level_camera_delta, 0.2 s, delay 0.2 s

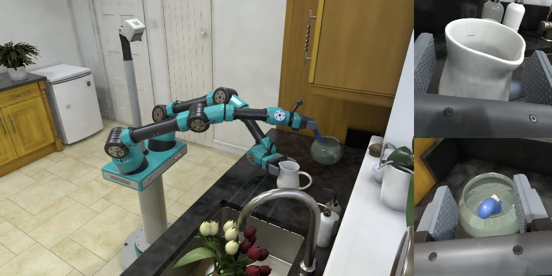R 500 628 1352, 98 18 -8, -7 -7 -100, 60. L 321 725 1108, 52 -14 -84, -85 0 -53, 94. Camera 1748, -1 46 89, 100 3 0

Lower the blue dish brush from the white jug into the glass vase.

R463477506501500500505 L472496546500500500500
